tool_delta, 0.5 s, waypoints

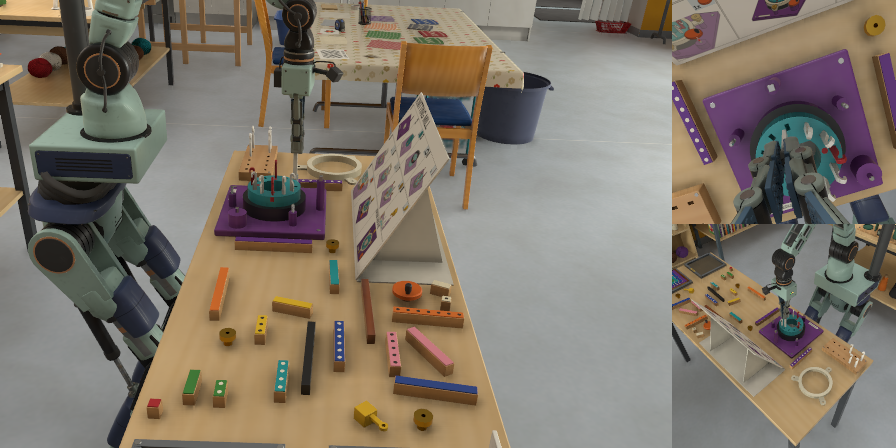R -63 511 1368, 0 100 1, -7 1 -100, 4. Base. Camera 686, 2 46 89, 100 -4 0

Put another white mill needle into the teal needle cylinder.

R502503510499500492496 B500500500
